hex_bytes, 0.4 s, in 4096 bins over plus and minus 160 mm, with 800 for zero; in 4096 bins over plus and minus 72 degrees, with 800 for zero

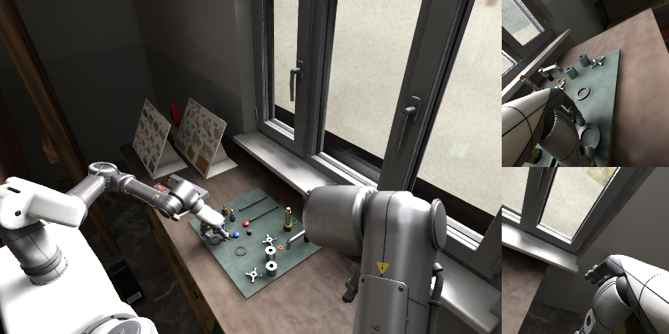R 194 466 307, 0 100 1, 96 0 27, 104, tips 9 -10 133, 25 112 135, 7 113 135, -11 113 131. L -187 894 796, 0 100 0, -96 0 28, 23, tips 15 -22 123, 17 -76 123, 7 -47 75, -11 -43 67. Base. Camera 1690, -3 57 82, 100 5 0

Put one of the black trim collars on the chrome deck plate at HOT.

8008008008008008000008008008008008008008008008008008008008028017E1800800800EAB8008008008008008008007FF7CA8007F97D5800800800
